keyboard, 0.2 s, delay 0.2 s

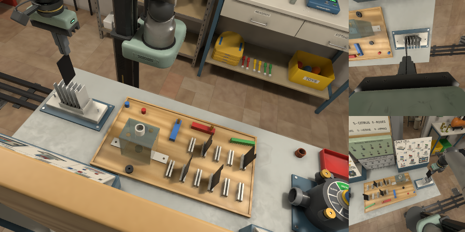R -264 461 539, 2 100 -1, -95 2 30, 1. Base. Camera 757, 10 81 58, 99 -13 0

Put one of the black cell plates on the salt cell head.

> a15 f11 w10 x1
